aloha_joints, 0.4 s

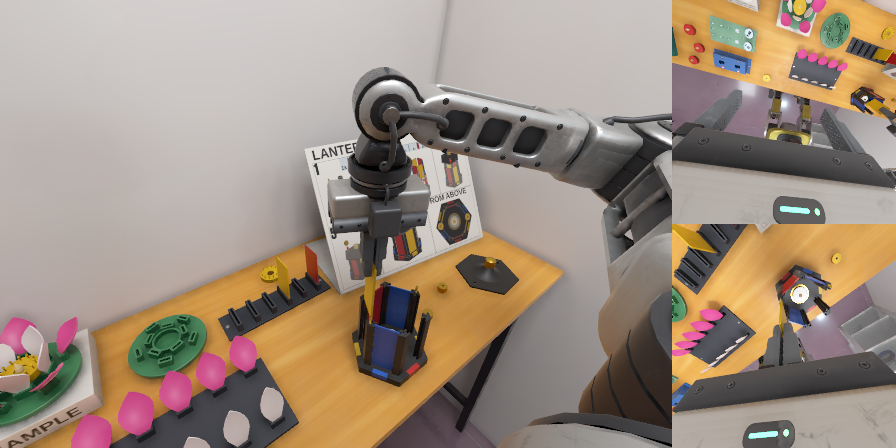R joints 89 76 -75 127 -81 102 -98, 331 -298 200, 0 0 -100, -50 -86 0, 2. L joints 153 22 -123 74 -36 105 -138, 400 140 469, 0 0 -100, 0 -100 0, 110. Torso joints 370. Base. Camera 109 -56 482, 65 -52 -55, -63 -78 0
[2.664, 0.380, -2.139, 1.295, -0.623, 1.826, -2.401, 1.00, 1.559, 1.326, -1.306, 2.212, -1.418, 1.775, -1.711, 0.02, 0.370, 0.000, 0.000, 0.000]

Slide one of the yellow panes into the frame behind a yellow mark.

[2.664, 0.380, -2.139, 1.295, -0.623, 1.826, -2.401, 1.00, 1.544, 1.322, -1.315, 2.205, -1.437, 1.760, -1.700, 0.00, 0.370, 0.000, 0.000, 0.000]
